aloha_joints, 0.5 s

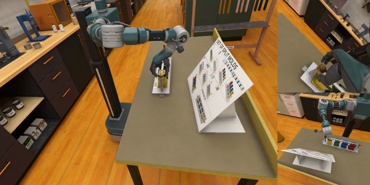R joints 107 51 -117 85 112 -113 -164, 466 -324 988, 0 0 -100, -97 -25 0, 42, tips 15 18 125, 24 75 126, 6 76 126, -10 41 66, -21 39 59. Torso joints 690. Base. Camera 592 -1074 1481, -27 73 -62, 96 23 -14
[1.875, 0.894, -2.046, 1.485, 1.955, -1.979, -2.854, 0.43, 0.015, 0.018, 0.125, 0.024, 0.075, 0.126, 0.006, 0.076, 0.126, -0.010, 0.041, 0.066, -0.021, 0.039, 0.059, 0.690, 0.000, 0.000, 0.000]

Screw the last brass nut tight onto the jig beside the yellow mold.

[1.858, 0.914, -2.039, 1.403, 2.094, -1.941, -2.623, 0.12, 0.015, 0.032, 0.123, 0.023, 0.064, 0.124, 0.006, 0.066, 0.124, -0.010, 0.041, 0.065, -0.021, 0.039, 0.059, 0.690, 0.000, 0.000, 0.000]
